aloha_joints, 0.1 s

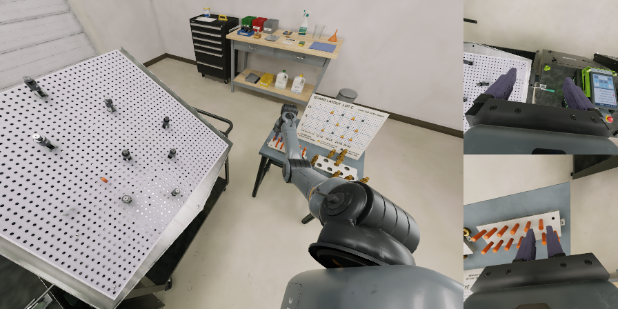R joints 19 37 58 57 10 -98 15, 283 -800 900, 0 0 -100, 100 0 0, 24. L joints -11 146 40 115 -75 55 149, 384 261 1338, 0 0 -100, 0 100 0, 94. Torso joints 485. Base. Head -60 52. Camera 198 -65 1611, 31 -53 -79, -86 -51 0
[-0.197, 2.540, 0.696, 1.999, -1.307, 0.963, 2.599, 1.00, 0.336, 0.638, 1.006, 0.995, 0.182, -1.710, 0.265, 0.26, 0.485, 0.000, 0.000, 0.000, -1.040, 0.912]

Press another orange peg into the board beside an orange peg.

[-0.197, 2.540, 0.696, 1.999, -1.307, 0.963, 2.599, 1.00, 0.336, 0.637, 1.008, 0.978, 0.181, -1.691, 0.264, 0.26, 0.485, 0.000, 0.000, 0.000, -1.038, 0.912]
